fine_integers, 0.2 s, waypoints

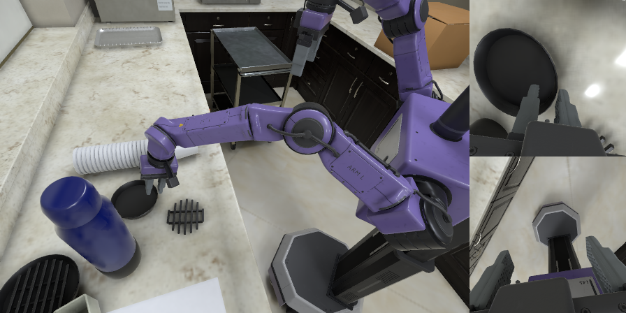R 424 22 373, 0 1 -100, 0 -100 -1, 94. L 676 388 44, 19 23 -96, -59 -75 -29, 23. Camera 302 627 636, 29 -61 -74, -86 -50 7
42364,2198,37254,-31354,76,-33,9400,67611,38816,4352,-26971,9407,-1449,2346

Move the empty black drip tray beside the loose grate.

42388,2228,37245,-31356,78,-34,9400,67486,38683,3131,-26976,9410,-1444,2346
